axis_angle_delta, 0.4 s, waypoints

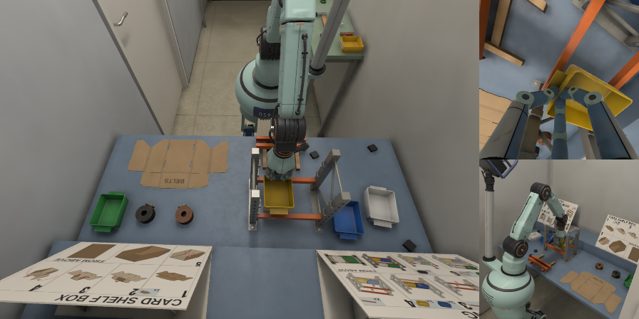R 440 9 135, 3 -1 -100, 100 0 3, 0, tips 0 -8 146, 6 5 144, -4 5 146. Base. Camera 803 -94 842, -52 -4 -86, -4 100 -2

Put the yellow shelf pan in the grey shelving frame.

position: 0.0 -1.1 -1.0; rotation: 0.15 -0.99 0.05 1.1; gripper: 2.2; thumb: 0.0 2.2 -1.4; index: -2.3 -1.4 -2.0; middle: 2.5 -1.7 -2.3
base: 0.0 0.0 0.0
